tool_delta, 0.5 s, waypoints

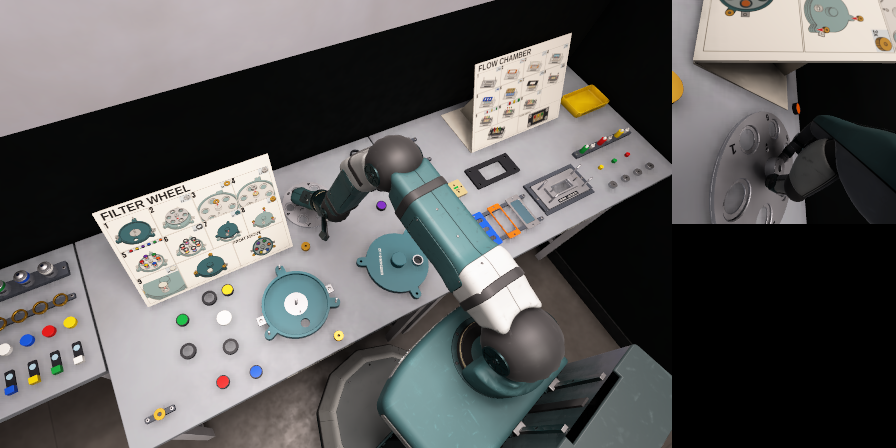R 12 1069 654, 20 86 46, -92 0 40, 11, tips 16 29 124, 15 65 125, 6 45 63. Base. Camera 1943, 8 88 47, 100 -9 0

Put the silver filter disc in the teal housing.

R502499502503507506513t499491500i500509500m500500505 B500500500
